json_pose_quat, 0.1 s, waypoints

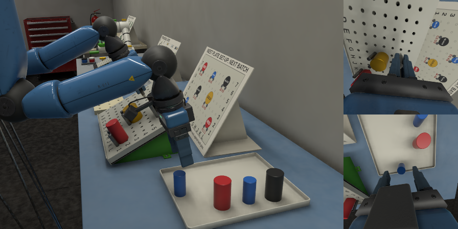R 380 -407 117, 18 -7 -98, -34 -94 0, 64. L 493 -34 175, 40 -15 -91, 85 -31 42, 11. Base. Camera -27 -945 474, 54 76 -36, 81 -59 -4
{"right": {"position": [0.380, -0.407, 0.117], "rotation": [0.017, 0.980, -0.173, 0.096], "gripper": 0.064}, "left": {"position": [0.493, -0.034, 0.175], "rotation": [0.178, 0.801, 0.558, 0.124], "gripper": 0.011}, "base": [0.000, 0.000, 0.000]}

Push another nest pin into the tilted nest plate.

{"right": {"position": [0.380, -0.406, 0.113], "gripper": 0.056}, "left": {"position": [0.496, -0.034, 0.172], "gripper": 0.000}, "base": [0.000, 0.000, 0.001]}
